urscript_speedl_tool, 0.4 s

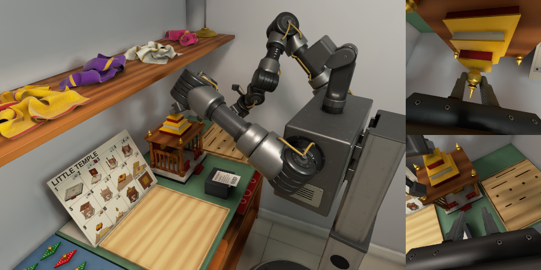R 110 575 1114, -49 77 41, 64 0 77, 34. L -133 562 1180, -57 58 59, -72 0 -70, 29. Base. Camera 884, 0 51 86, 100 0 0

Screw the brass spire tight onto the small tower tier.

speedl(in_tool([0.000, 0.000, 0.000, 0.00, 0.00, 0.00]), a=5) # right
rq_move(176) # right
speedl(in_tool([0.001, -0.001, -0.001, 0.61, -0.01, 0.42]), a=5) # left
rq_move(200) # left
set_base([0.000, 0.000, 0.000])
